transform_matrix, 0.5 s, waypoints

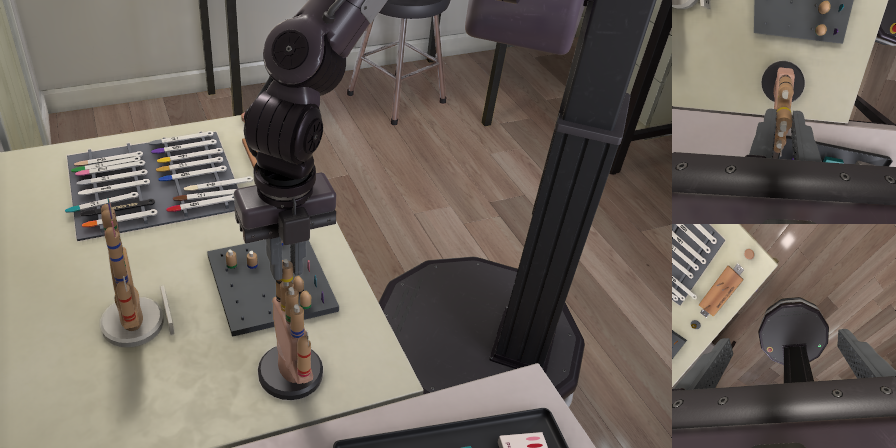R 442 36 1144, 0 0 -100, 0 -100 0, 110. L 202 658 981, 0 0 -100, -74 -67 0, 15. Base. Camera -82 1253 1626, 26 -71 -66, -93 -37 3
right matrix: 1.000 0.001 -0.002 0.442 0.001 -1.000 -0.002 0.036 -0.002 0.002 -1.000 1.144; gripper: 0.110
left matrix: 0.670 -0.743 0.004 0.202 -0.743 -0.670 -0.004 0.658 0.006 0.000 -1.000 0.981; gripper: 0.015
base: 0.000 0.000 0.000

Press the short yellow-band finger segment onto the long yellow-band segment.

right matrix: 1.000 0.001 -0.001 0.442 0.001 -1.000 -0.002 0.035 -0.001 0.002 -1.000 1.144
left matrix: 0.670 -0.743 0.005 0.202 -0.743 -0.670 -0.003 0.658 0.005 -0.002 -1.000 0.960; gripper: 0.000
